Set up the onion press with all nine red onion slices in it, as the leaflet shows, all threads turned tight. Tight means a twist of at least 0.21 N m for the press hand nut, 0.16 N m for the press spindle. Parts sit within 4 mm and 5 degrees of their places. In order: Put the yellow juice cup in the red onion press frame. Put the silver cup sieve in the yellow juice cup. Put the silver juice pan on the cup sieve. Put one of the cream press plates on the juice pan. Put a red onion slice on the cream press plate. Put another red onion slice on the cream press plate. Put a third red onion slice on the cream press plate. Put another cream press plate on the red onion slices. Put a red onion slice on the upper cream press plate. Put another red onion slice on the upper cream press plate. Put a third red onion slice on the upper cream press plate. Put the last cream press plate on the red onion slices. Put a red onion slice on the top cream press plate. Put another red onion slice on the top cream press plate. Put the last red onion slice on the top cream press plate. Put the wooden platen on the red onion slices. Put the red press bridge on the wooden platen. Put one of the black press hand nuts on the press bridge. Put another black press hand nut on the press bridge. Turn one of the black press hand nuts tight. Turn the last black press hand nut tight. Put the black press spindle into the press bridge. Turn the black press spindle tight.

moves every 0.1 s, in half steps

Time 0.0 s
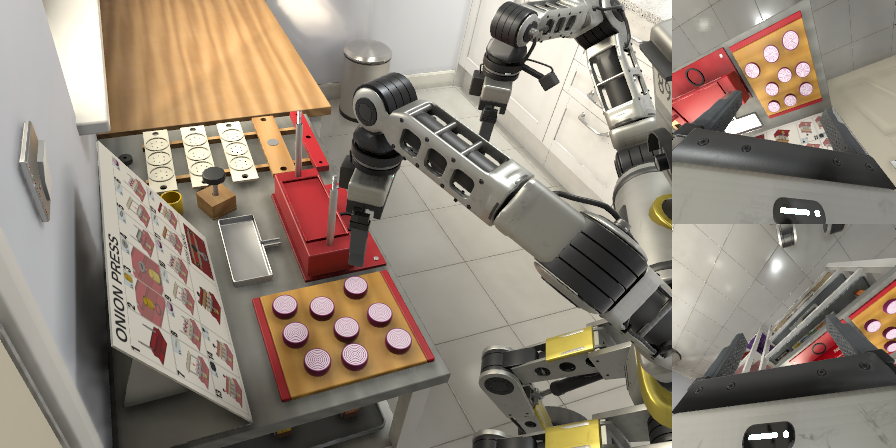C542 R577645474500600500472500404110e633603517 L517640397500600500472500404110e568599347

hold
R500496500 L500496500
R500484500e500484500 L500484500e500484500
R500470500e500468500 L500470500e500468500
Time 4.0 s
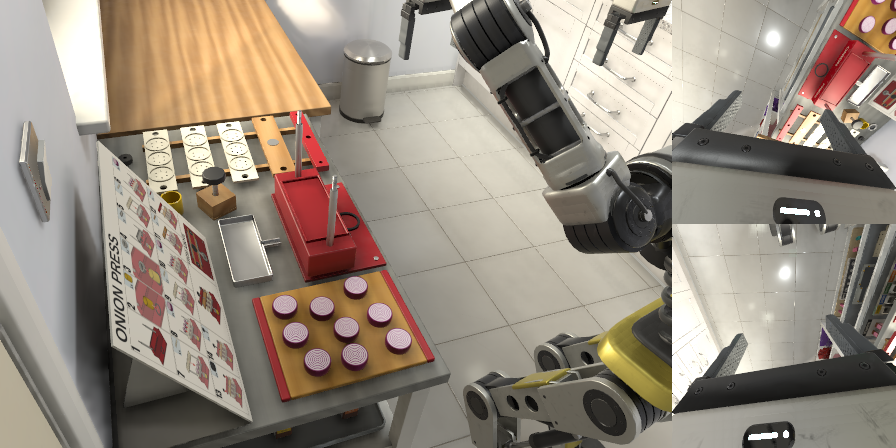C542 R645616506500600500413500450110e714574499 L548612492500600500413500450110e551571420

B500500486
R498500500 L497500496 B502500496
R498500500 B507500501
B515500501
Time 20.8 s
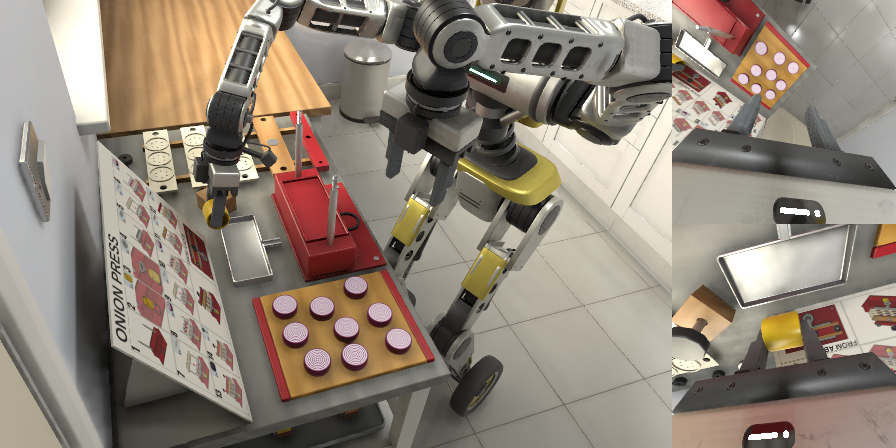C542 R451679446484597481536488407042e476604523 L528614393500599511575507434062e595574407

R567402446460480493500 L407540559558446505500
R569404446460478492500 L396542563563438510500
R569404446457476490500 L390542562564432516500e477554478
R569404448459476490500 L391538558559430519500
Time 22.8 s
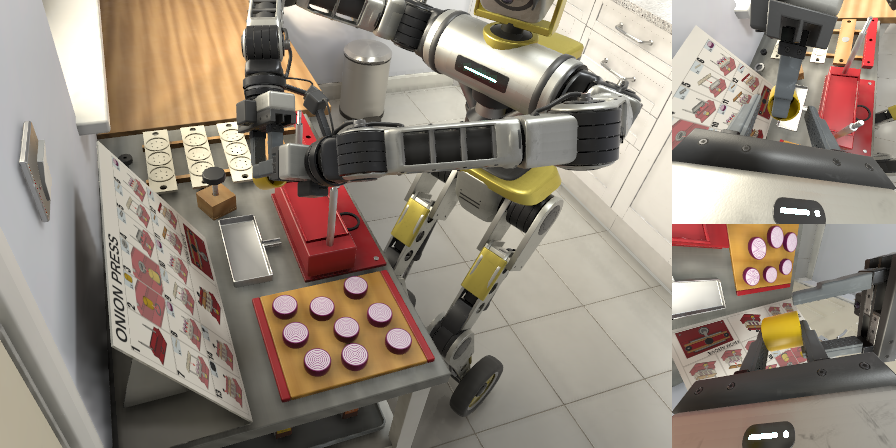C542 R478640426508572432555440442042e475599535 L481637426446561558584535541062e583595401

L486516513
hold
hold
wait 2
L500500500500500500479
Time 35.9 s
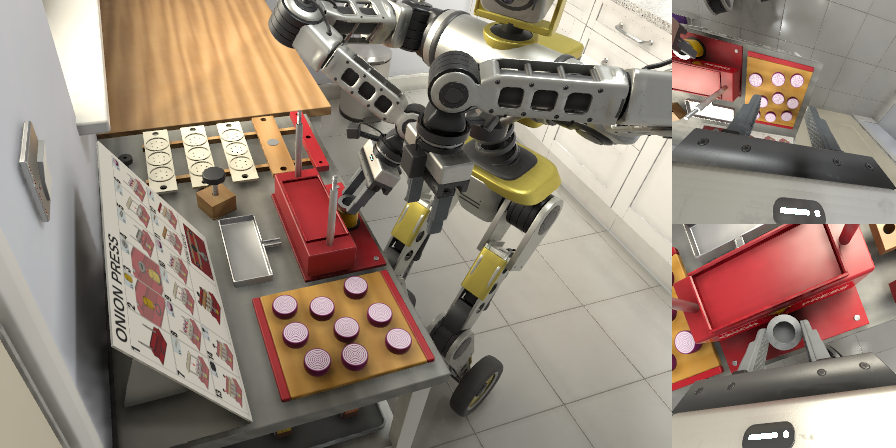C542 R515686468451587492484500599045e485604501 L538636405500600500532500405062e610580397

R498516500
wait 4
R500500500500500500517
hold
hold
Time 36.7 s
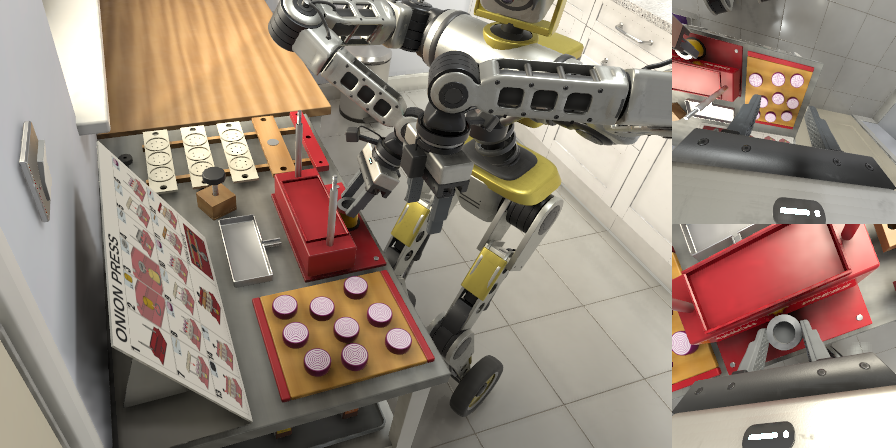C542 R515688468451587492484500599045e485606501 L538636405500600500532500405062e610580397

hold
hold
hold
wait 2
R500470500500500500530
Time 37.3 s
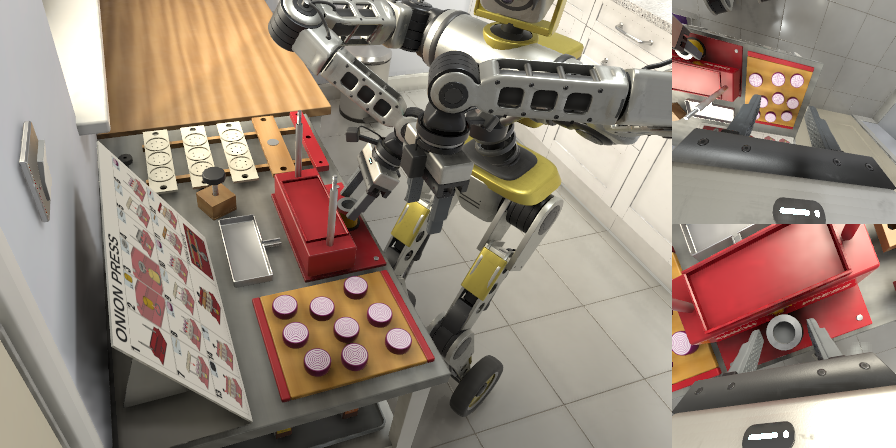C542 R515687468451587492484500599062e485606501 L538636405500600500532500405062e610580397

R493446497500496498500
R469454486502472491500
R442476475505444485500
R429492471509432482500e461488614
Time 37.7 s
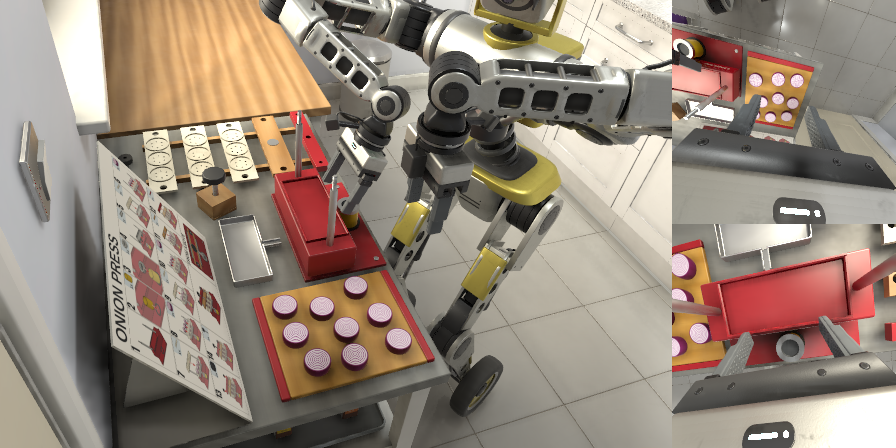C542 R506679465462591482457500590092e479599515 L538636405500600500532500405062e610580397

R429498469511430482500e472498599
R433502470513432483500e482508575
R434504474514434487500e489514549
R432504476514434489500e493514528
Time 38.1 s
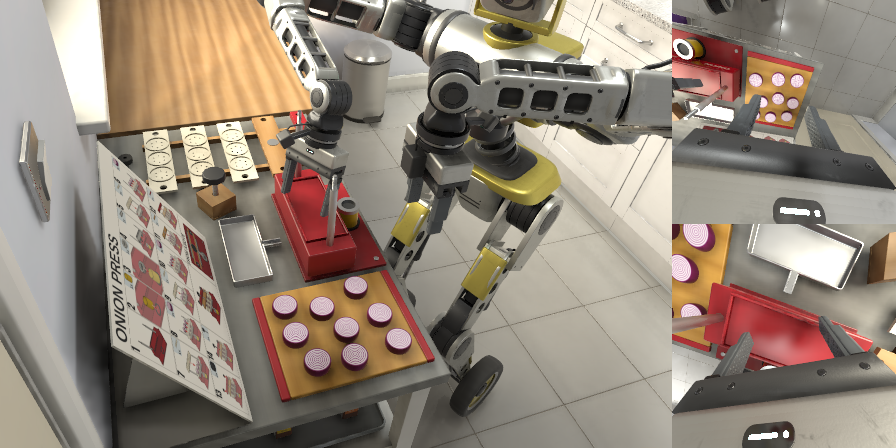C542 R493679459482596478422500563092e475600532 L538637405500600500532500405062e610580397

R432504476517432491500
R429504479519430494500
R426506478522428496500
R424508478520428498500
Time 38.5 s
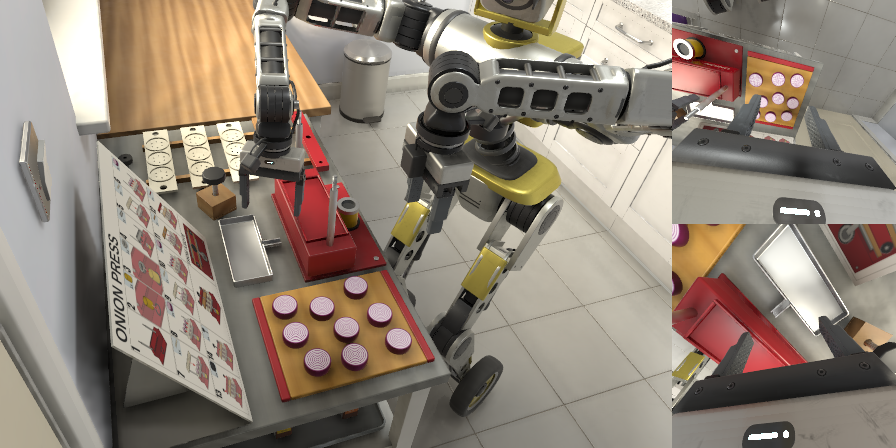C542 R475681453499599489400500509092e474605530 L538636405500600500532500405062e610580397

R427510480518430500500
R438510484517442503500
R457514488513460504500
R474512493507476503500
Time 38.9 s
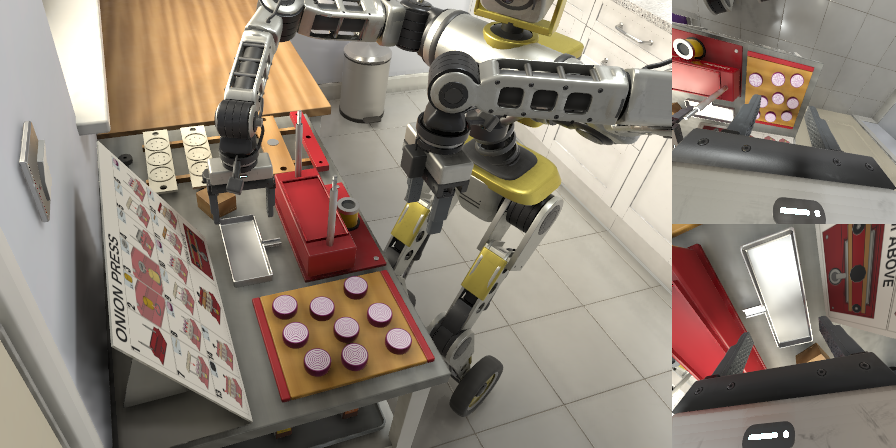C542 R463683450501600500404501471092e476610520 L538636405500600500532500405062e610580397

hold
R496500499
hold
hold
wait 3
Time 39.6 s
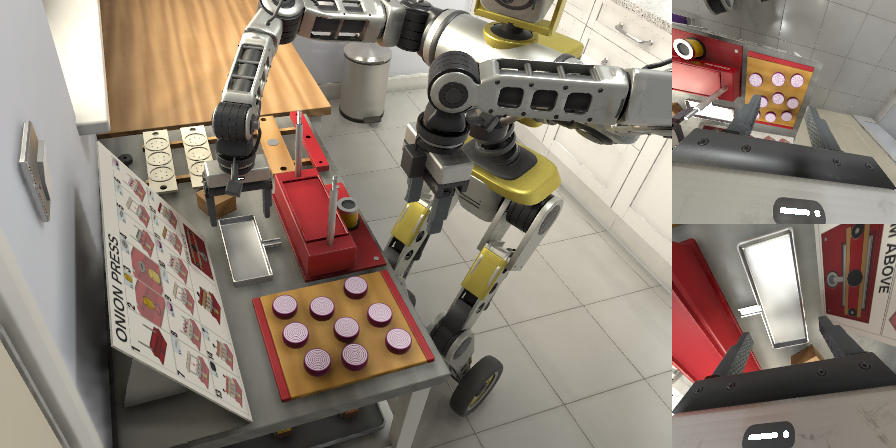C542 R462684450500600500405500469092e476611518 L538636405500600500532500405062e610580397

R500536502
R500568502
R500574502
R498558500
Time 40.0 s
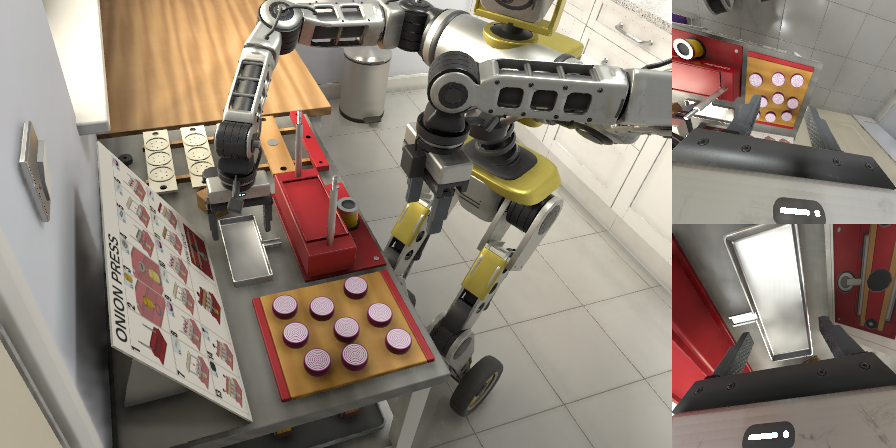C542 R462695450500600500405500469092e476616517 L538636405500600500532500405062e610580397

R500534502
hold
hold
hold
hold
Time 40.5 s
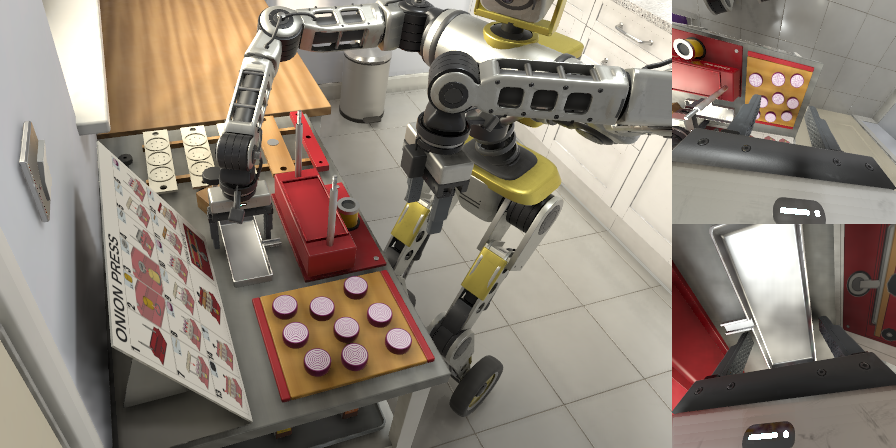C542 R462699450500600500405500469092e476619516 L538636405500600500532500405062e610580397

R500500500500500500479
hold
hold
hold
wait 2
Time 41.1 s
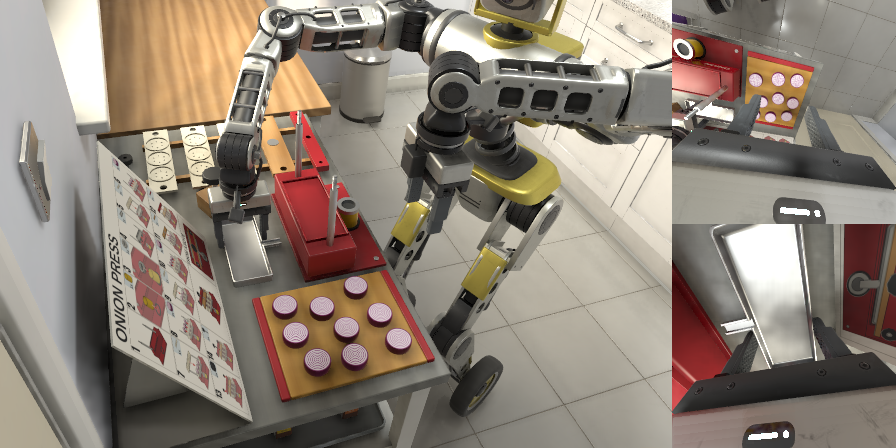C542 R462699450500600500405500469075e476619516 L538636405500600500532500405062e610580397

R500468500
R500434500
R502402500e500444512
R507388503
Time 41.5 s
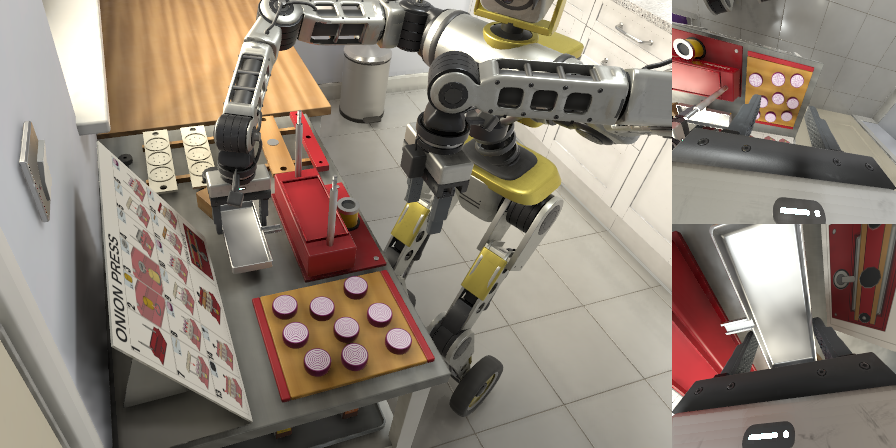C542 R462687451500600500405500469075e476612518 L538637405500600500532500405062e610580397

R522384510
R536390519
R548396525500498500500
R556400528
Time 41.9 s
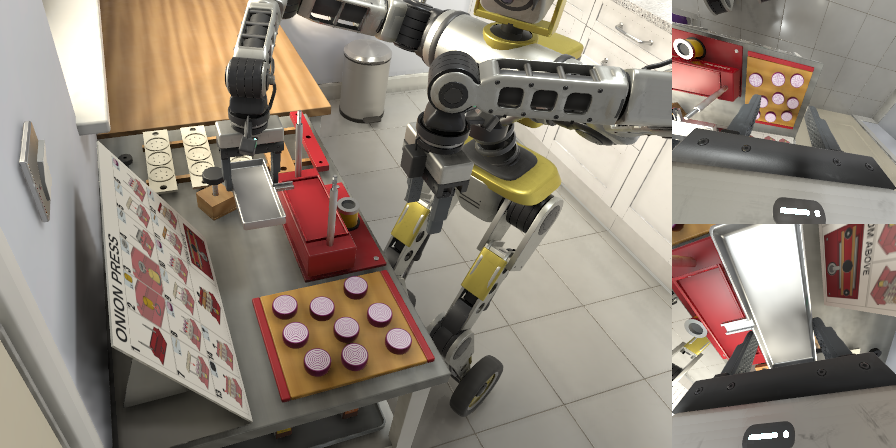C542 R469662454499600500405499469075e476599526 L538636405500600500532500405062e610580398

R563404531
R563406533e513450534
R568410534e516452531
R570422533500498498500e516460528
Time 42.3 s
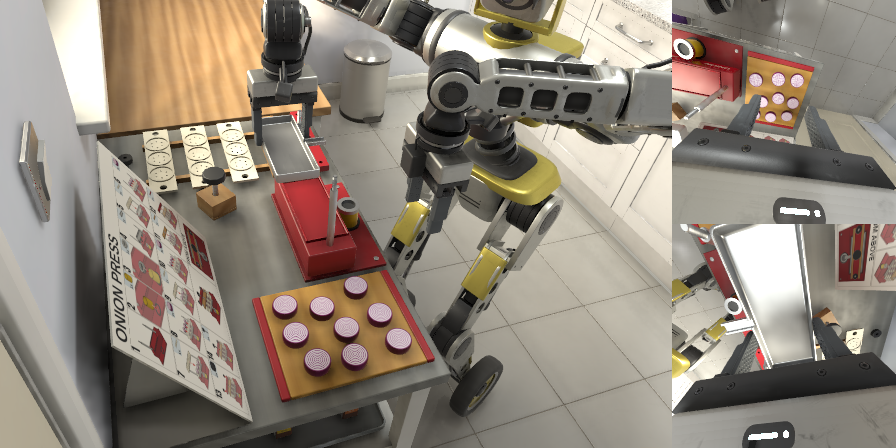C542 R484641461499600500405499468075e479588534 L538636405500600500532500405062e610580397

R565478532
R554540528
R532588516
R511608504
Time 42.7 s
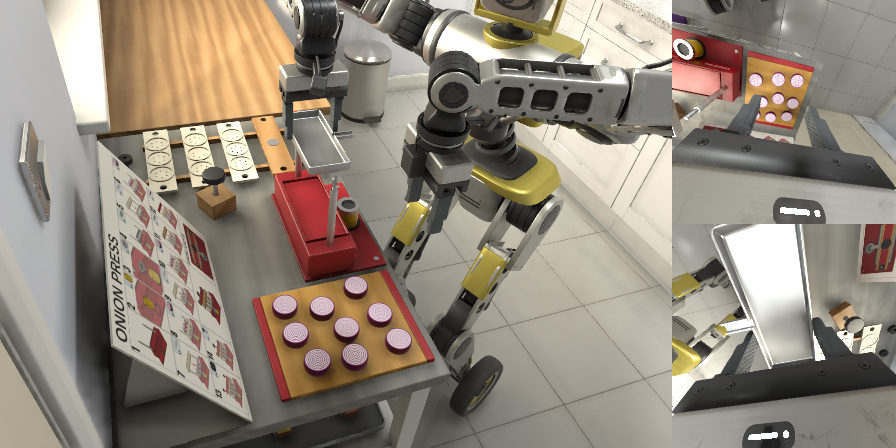C542 R495647467500600500405499467075e479589537 L538636405500600500532500405062e610580397

R502614500e485540487
R500608500500500500500e489534484
R502584500
R502556502
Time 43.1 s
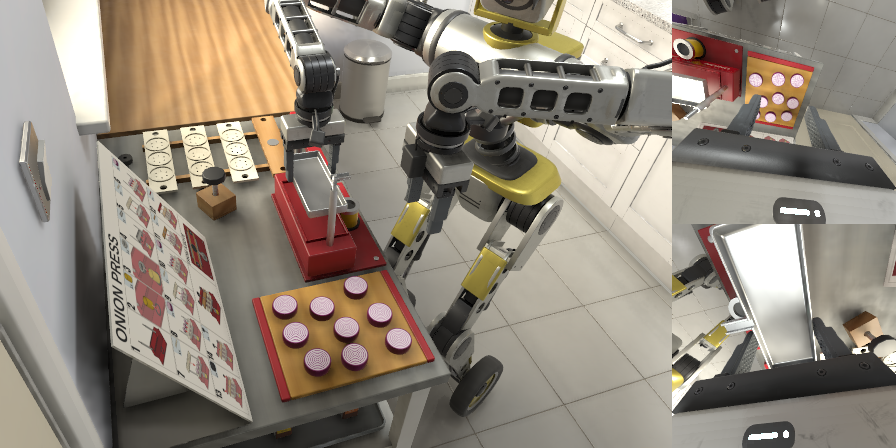C542 R495670467500600500405500468075e476597534 L538636405500600500532500405062e610580397

R500526500
R500506500
hold
hold
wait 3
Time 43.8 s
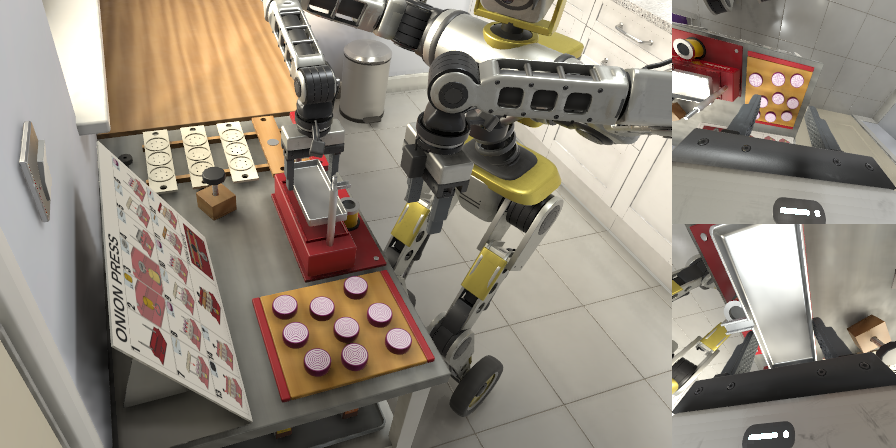C542 R495674467500600500405500468075e475599534 L538636405500600500532500405062e610580397

R498520500
R498540500
R500542500
R500532500
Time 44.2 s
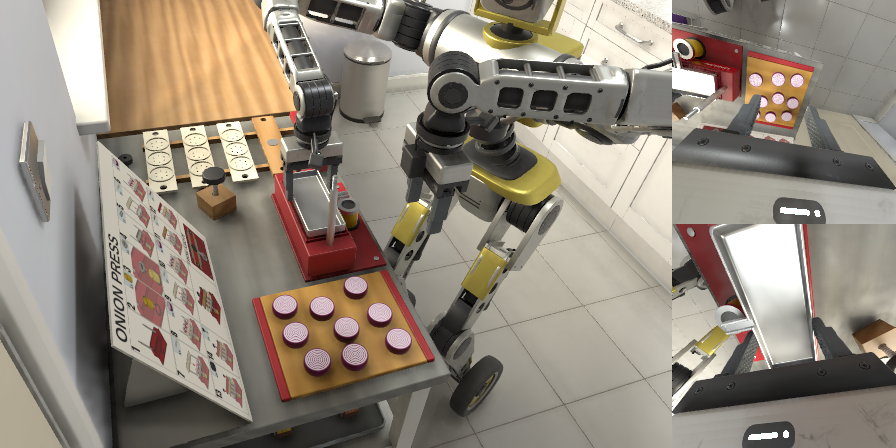C542 R495681467500600500405500467075e474602532 L538636405500600500532500405062e610580397

R502516500
hold
hold
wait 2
R500500500500500500516
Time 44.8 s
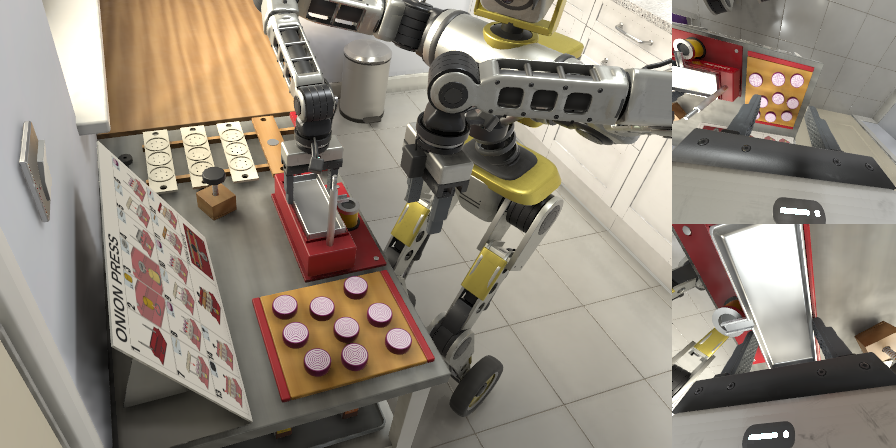C542 R495683467500600500405500468075e474603532 L538636405500600500532500405062e610580397

hold
hold
hold
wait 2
R498470500500500500480 L489518498501478496496
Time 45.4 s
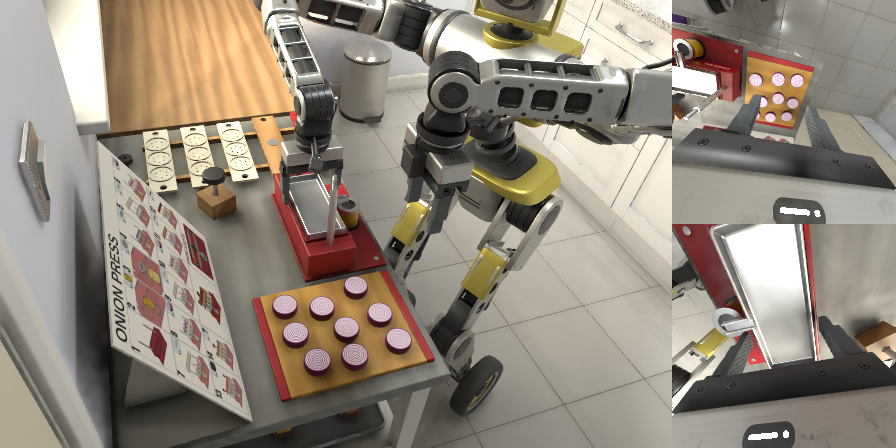C542 R495682467500600500405500468091e474603532 L538637405500600500534500406059e610580397

R491444504 L477536498503456493500
R451450511 L467552498506438491500
R412470519 L461564497508424490500e442518507
R393484525 L455570499510416490500e442524507
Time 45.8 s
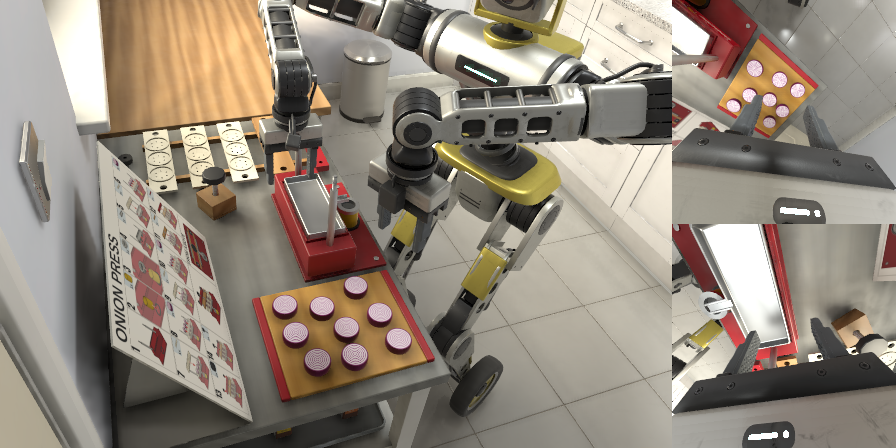C542 R482672470500600500405500468071e474601539 L530649404506600507576500435058e600583398

R389492528 L453570499513416491500e446532504
R390498534500502500500 L453570499513416495500e453538501
R394504541 L453568499514416497500e463538499
R400508554 L451568499514416499500e474550491
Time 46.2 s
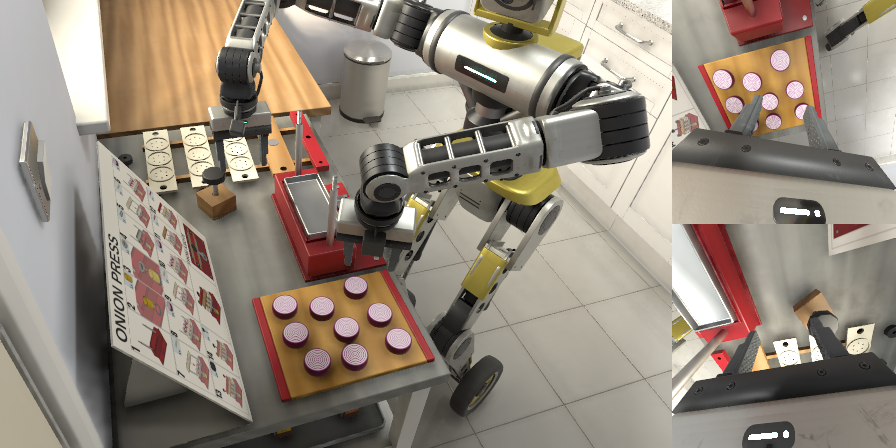C542 R458672479500600500405500468071e474604547 L519665404501598521600500495058e589591399

R409510565 L449568498515416501500e481556487
R419514577 L450568495515418503500
R427518585 L452562495513424506500
R434522592e510512551 L462546495509440506500
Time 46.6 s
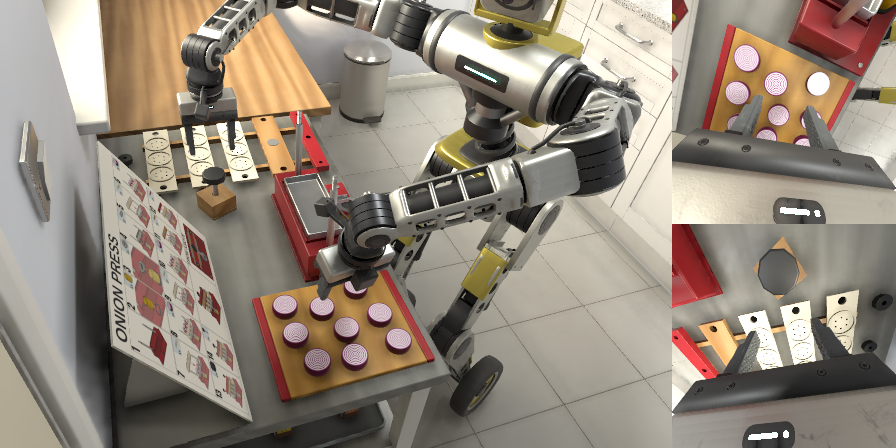C542 R440676497500600500405500468071e475608557 L509679403484595527585500552058e585602397

R441524593500502502500 L475530497505460505500
R449522593 L487516498503480504500
R455524592
R465518572
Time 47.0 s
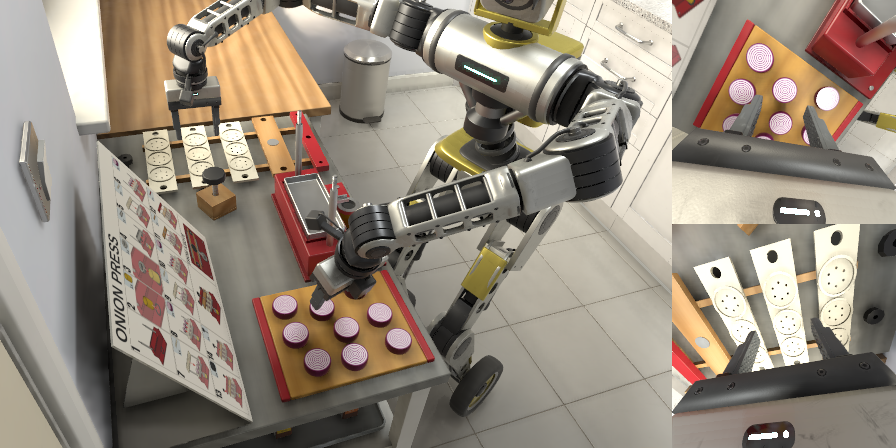C542 R429681517500600500405500469071e477612568 L506682403479594527578500563058e585604397

R475512548
R486506523
R497502507
hold
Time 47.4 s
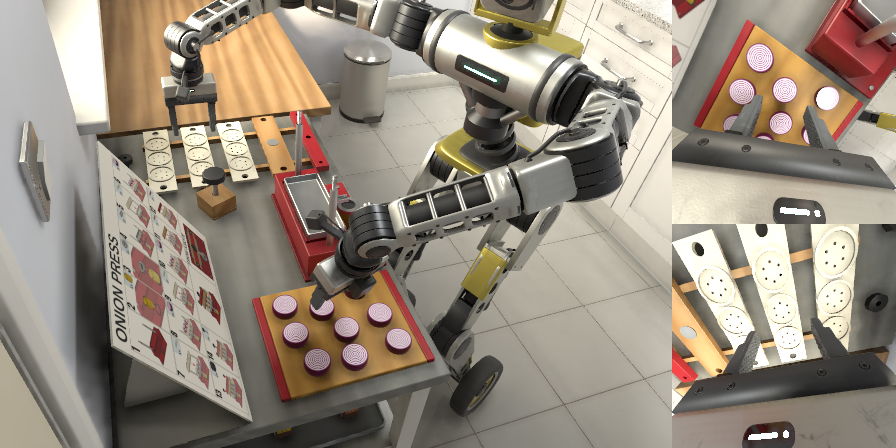C542 R427682521500600500405500469071e478613570 L506682403479594526578500563058e585604397

hold
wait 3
R500536500 L495520507
R502568500 L491540514
R502574500 L489550514
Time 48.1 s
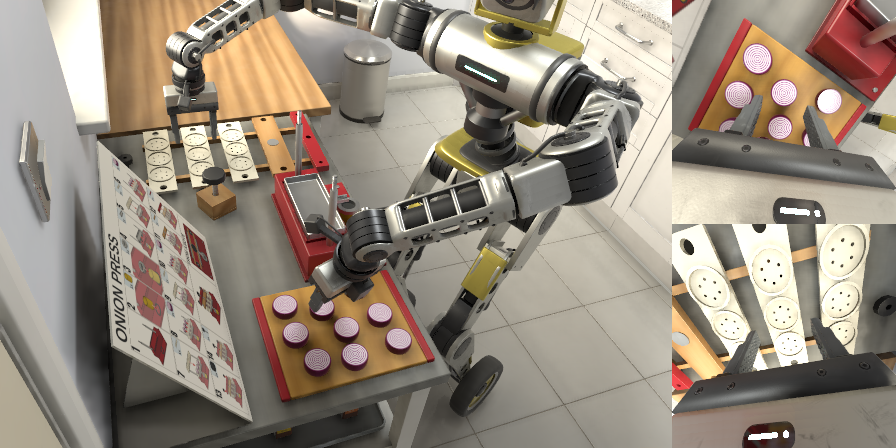C542 R427690521500600500405500469071e478615569 L505687405479594526578500563058e583607397

R502558500 L489548514
R500532500500500500500 L490542512
L492534510
R500500500 L495520505
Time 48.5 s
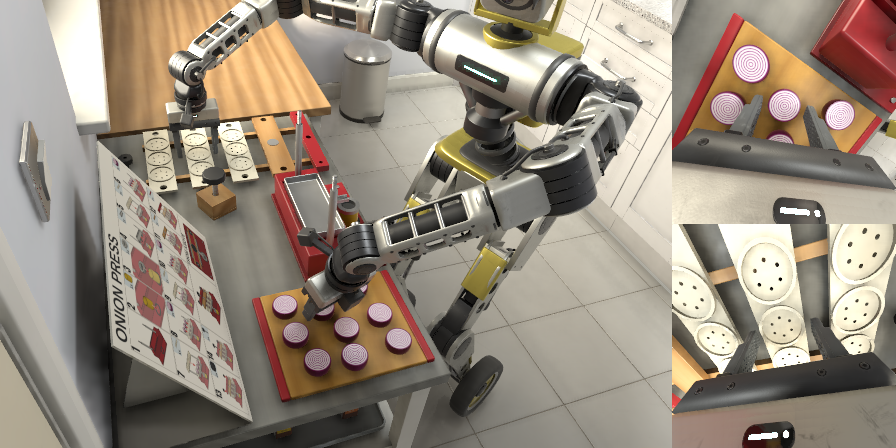C542 R427698521500600500405500469071e477617567 L503696407479594527578500563058e580613399

hold
hold
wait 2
R500500500500500500481 L502500500500498500483
hold
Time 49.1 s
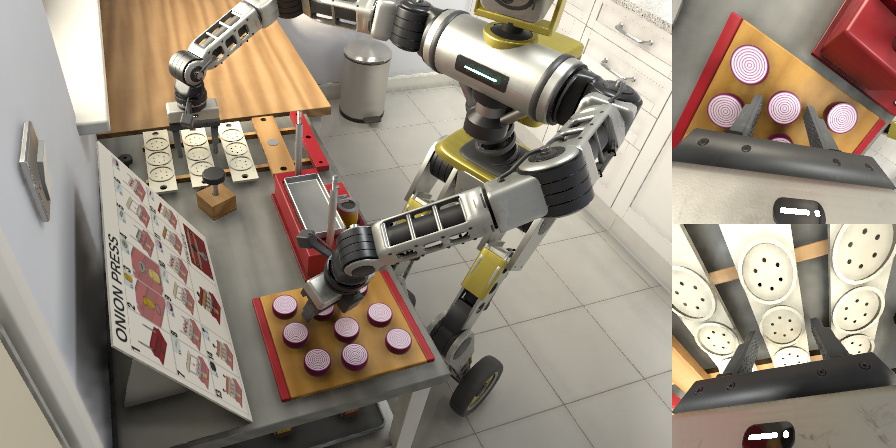C542 R427698521500600500405500469070e477617567 L503697407478594526578500563050e579613399

L500500500
hold
hold
R500500500500500500495
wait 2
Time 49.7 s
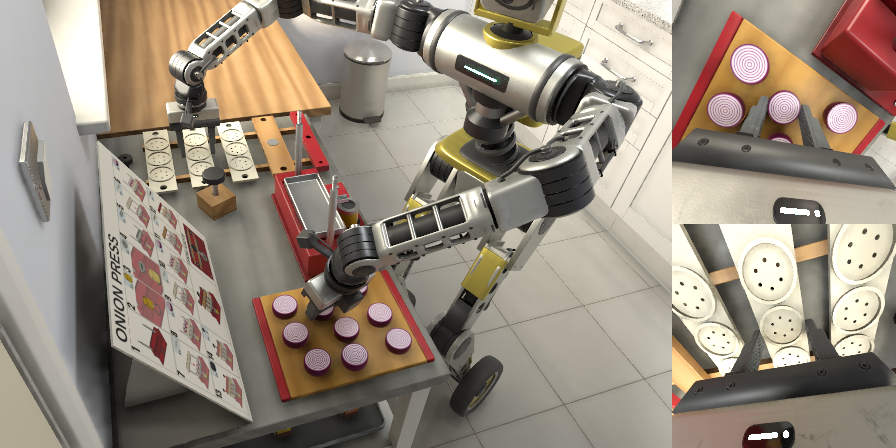C542 R427698521500600500405500469057e477617567 L503697407478594526577500563043e579613399

R500470500 L500468500
R500436500e507478513 L500438500
R502406500e509470517 L500432500
R506392497e509470515 L500446500
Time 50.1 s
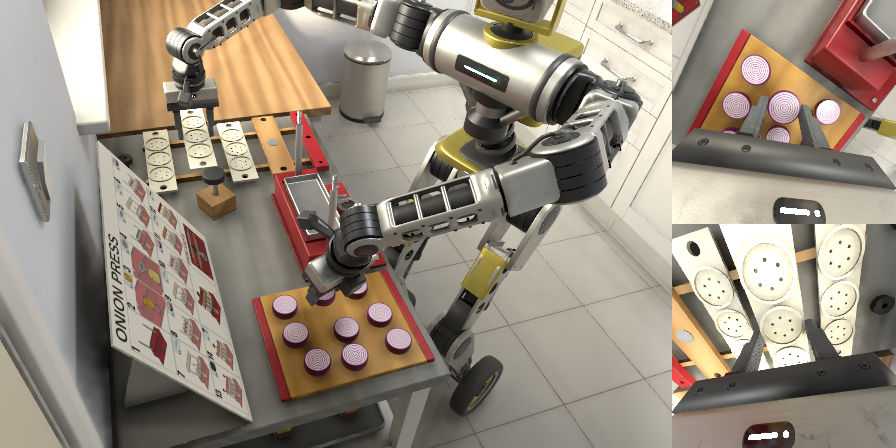C542 R428682521499600500405499469057e478613570 L503685408478594526577500563043e581607398

R517390484 L500468500
R537400468
R556416452
R570432442
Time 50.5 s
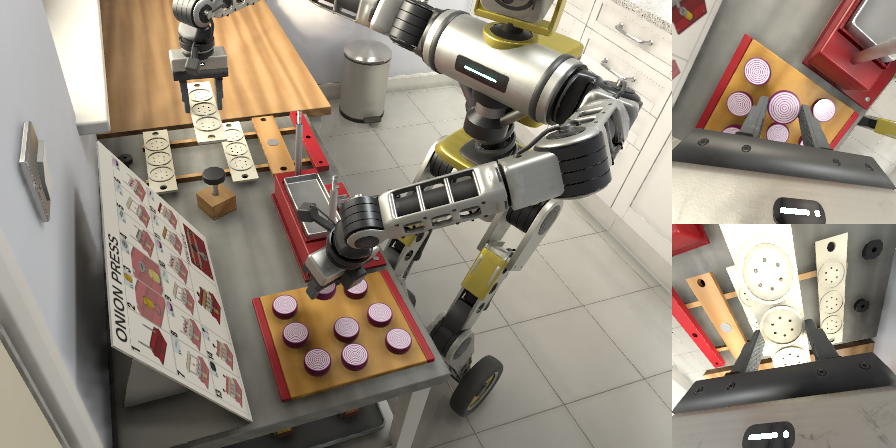C542 R435663515499600500405499469057e480608572 L503682408478594526577500563043e582605398

R579446436
R583456433e495472476
R582460431500498498500e494468467
R584460429e495466462
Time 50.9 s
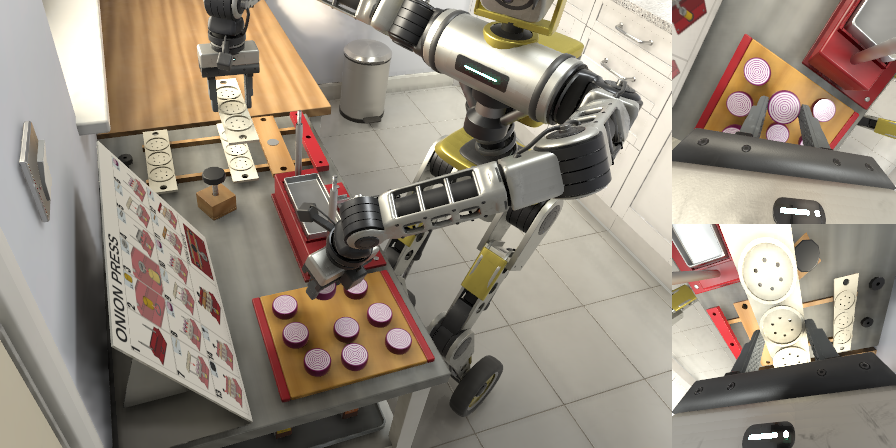C542 R455651498500600500405500469057e479602567 L503683408478594526577500563043e582605398

R584460429
R582460431
R582460431
R584460431500498500500e502458438
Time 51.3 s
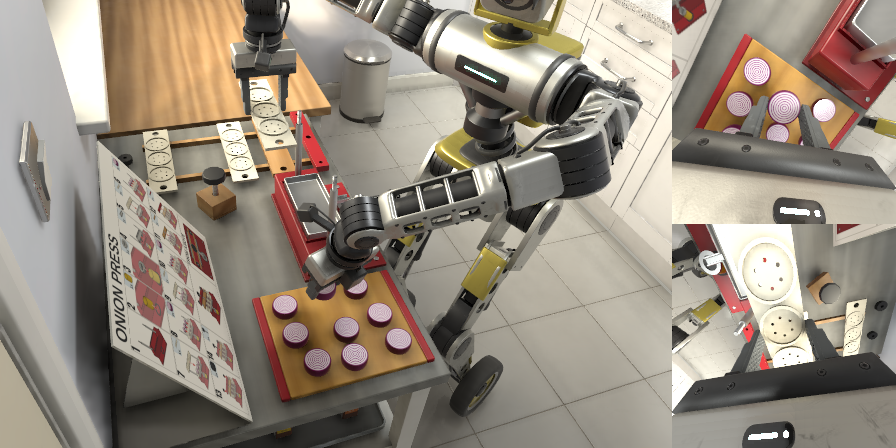C542 R474642483500600501405500468057e478595556 L503683408478594526577500563043e582605398

R584460431e507454433
R582462431e513456430
R582470431
R575482436
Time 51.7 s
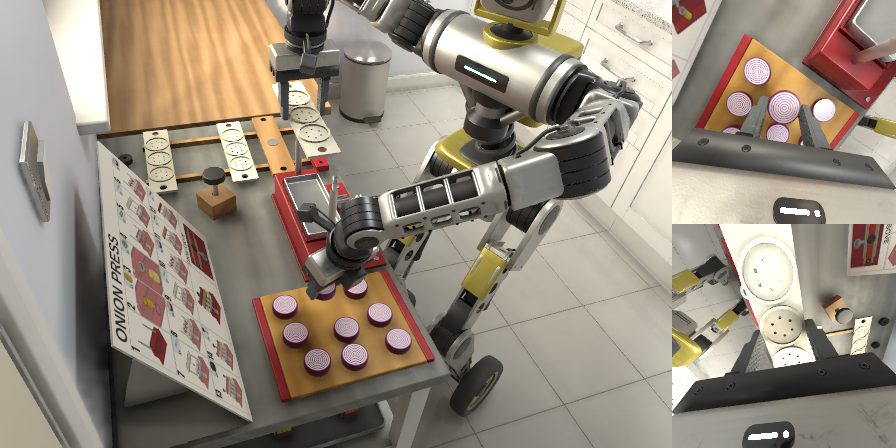C542 R492635467499600501405500468057e481585540 L503683408478594526577500563043e582605398

R547514460
R516542487
R500552500
R498550502
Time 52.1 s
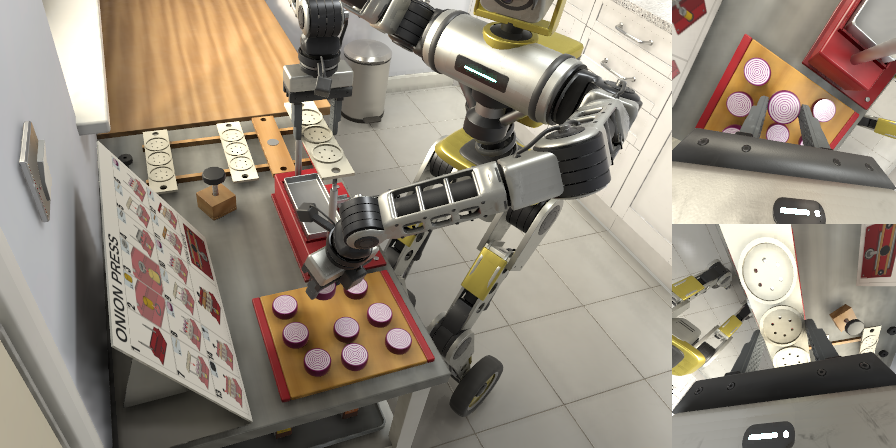C542 R496644464500600501405500468057e480586534 L503683408478594526577500563043e582605398

R500544502
R498536500e496508501
R498522500
hold
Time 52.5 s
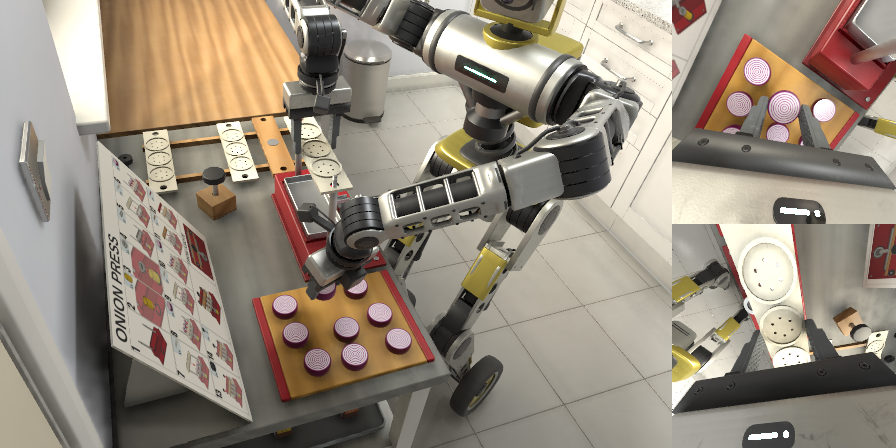C542 R496650464500600500405500468057e479588534 L503683408478594526577500563043e582605398

hold
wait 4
R500500500500498500500
R500504500
R500508500
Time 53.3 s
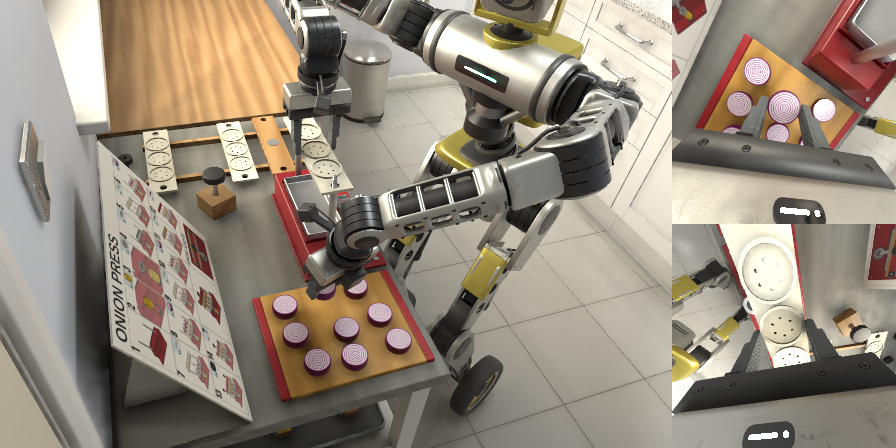C542 R496651464500600500406500467057e479589534 L503683408478594526577500563043e582605398

R500512500
R500514500
R500512500
hold
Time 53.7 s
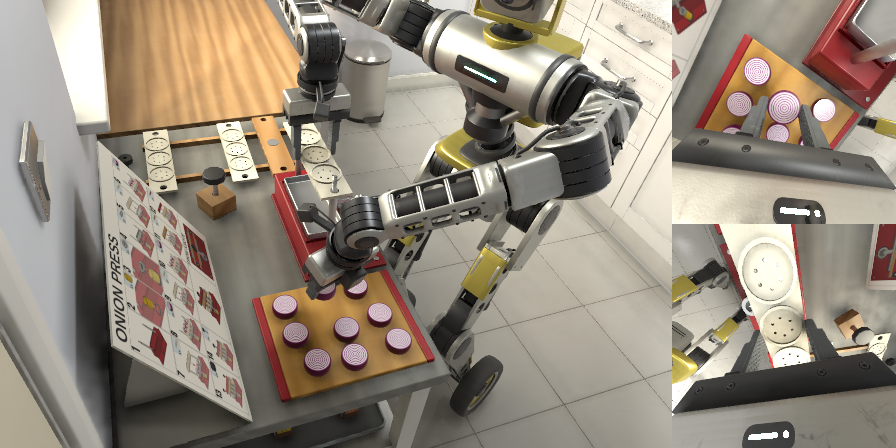C542 R496653464500600501406500467057e479590533 L503683408478594526577500563043e582605398

hold
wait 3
R500526500
R500552500
R500564500498500498500 L500500500
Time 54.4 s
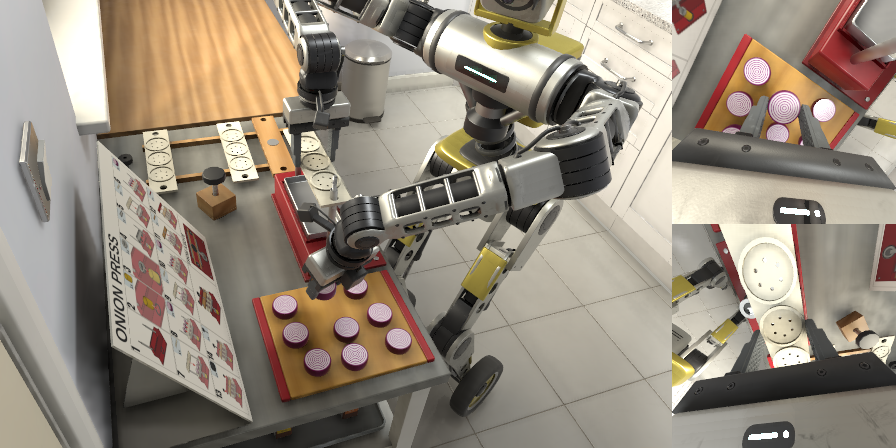C542 R496659464500600501406500467057e478592532 L503683408478594526577500563043e582605398

R500566500
R502566500500500500500
R502566500e495520485
R500556500
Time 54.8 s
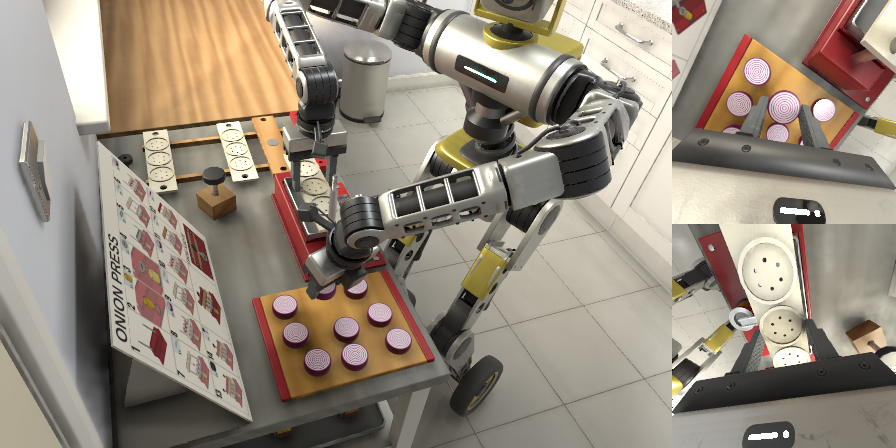C542 R496674464500600500406500467057e476598530 L503682408478594526577500563043e582605398

R500544500
R500524500
R500506500
hold
hold
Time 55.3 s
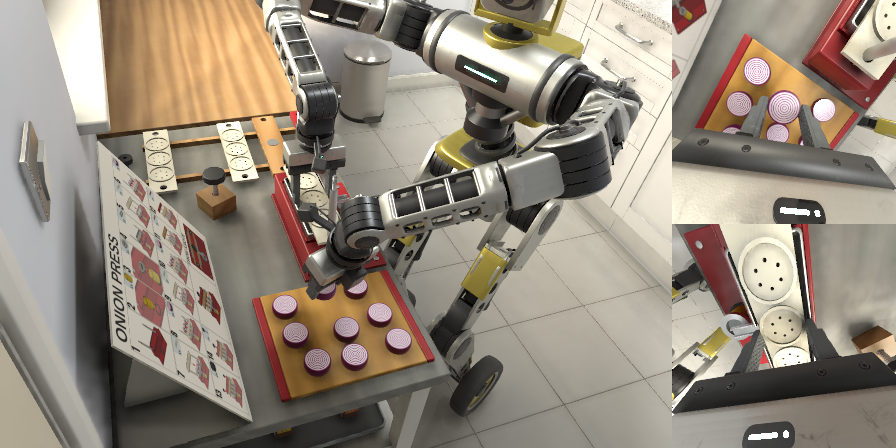C542 R496680464500600500406500467057e475601529 L503683408478594526577500563043e582605398

hold
R500500500500500500515
hold
hold
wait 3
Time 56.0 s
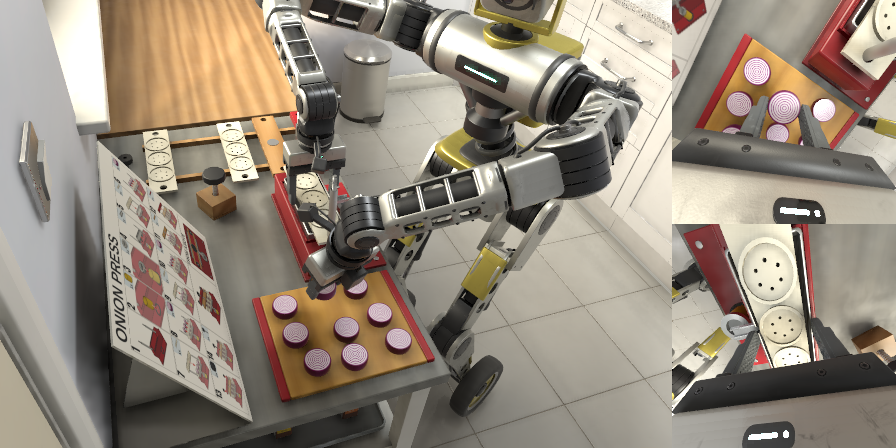C542 R496680464500600500406500467072e475601528 L503683408478594526577500563043e582605398

R500470500
R499440504 L496496503
R490424524 L483478518
R481424550 L466458535
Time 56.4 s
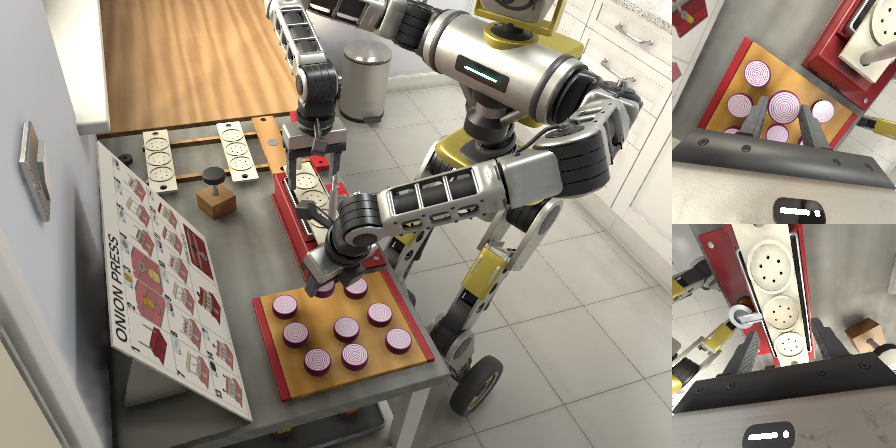C542 R495669466500600500406500467072e476597533 L501681409478594526577500563043e581604399

R471446579 L447444553
R462472597e505506611 L434440568
R457492604e510520616 L432442578
R453502603500502500500e516538615 L439448587
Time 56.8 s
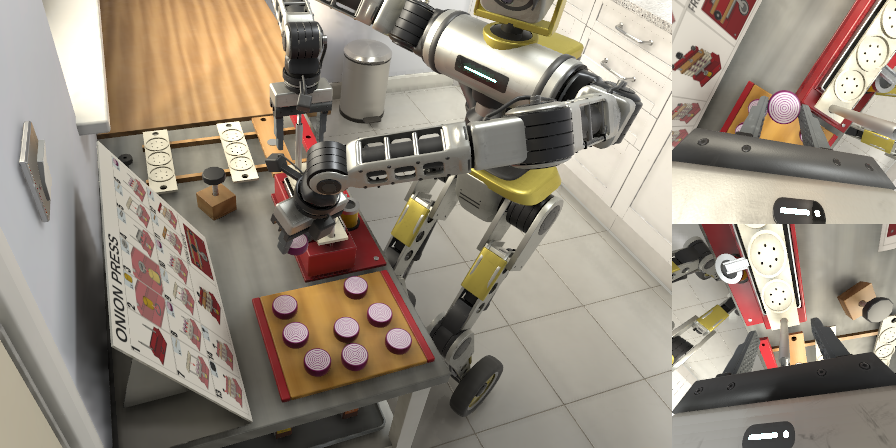C542 R489661483500600499406500467072e477598557 L490670421479594526577500563043e570600410

R446512598e523548606 L456458598
R439522593502502500500e528550592 L475472611
R433530586 L498490615
R428538581 L518504615
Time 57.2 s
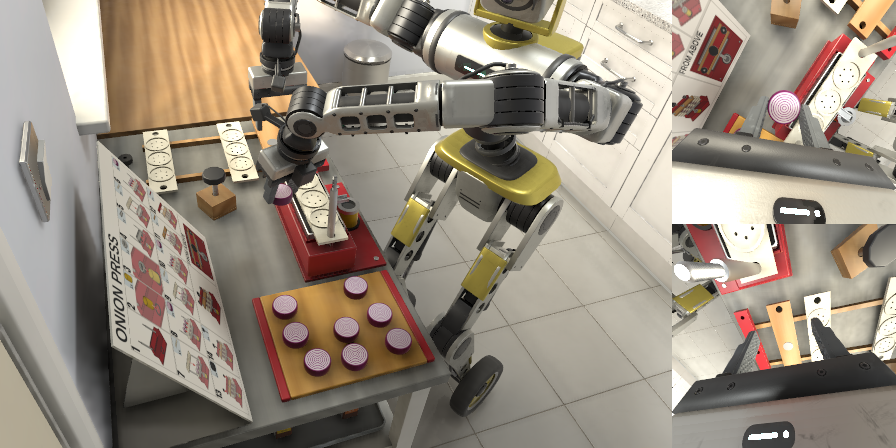C542 R476665505500600499405500468072e483609579 L482662444479594526577500563043e564595421

R425546574 L532514614
R424550568 L537522609502502500500e494468534
R423550564 L535538595
R426548559 L529550578
